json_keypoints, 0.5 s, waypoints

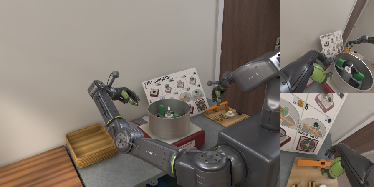R 629 -451 75, -1 0 -100, 90 -43 -1, 43, tips 15 17 124, 24 76 125, 6 75 125, -10 40 66, -22 39 59. L 616 135 263, -41 -62 -67, -84 55 0, 27, tips 15 -26 124, 24 -67 126, 6 -67 125, -10 -40 66, -21 -39 60. Base. Camera -290 590 748, 81 -43 -40, -50 -86 -8
{"right": {"points": [630.2, -451.3, 194.6, 600.7, -437.7, 74.9, 657.8, -465.2, 74.4], "thumb": [15.3, 17.3, 124.0], "index": [24.1, 75.8, 125.2], "middle": [6.0, 75.5, 125.0], "ring": [-9.9, 39.9, 65.8], "little": [-21.6, 39.1, 59.4]}, "left": {"points": [665.1, 209.2, 342.8, 596.4, 147.7, 262.6, 635.5, 122.0, 262.4], "thumb": [15.2, -25.7, 124.0], "index": [24.2, -67.5, 125.7], "middle": [6.1, -67.3, 125.2], "ring": [-9.7, -40.2, 66.1], "little": [-21.5, -38.8, 59.9]}, "base": [0.0, 0.0, 0.000]}

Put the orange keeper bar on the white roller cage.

{"right": {"points": [627.7, -451.7, 163.8, 598.0, -437.6, 44.0, 655.2, -465.8, 43.5], "thumb": [15.4, 17.3, 124.0], "middle": [5.2, 76.2, 125.1], "ring": [-10.0, 39.9, 65.8], "little": [-21.4, 38.6, 59.5]}, "left": {"points": [665.1, 209.3, 342.8, 596.3, 147.7, 262.6, 635.5, 122.0, 262.4], "thumb": [15.1, -25.6, 124.0], "index": [23.5, -68.1, 125.6], "middle": [6.1, -67.1, 125.2], "ring": [-9.8, -40.4, 65.3], "little": [-21.3, -38.7, 60.0]}}
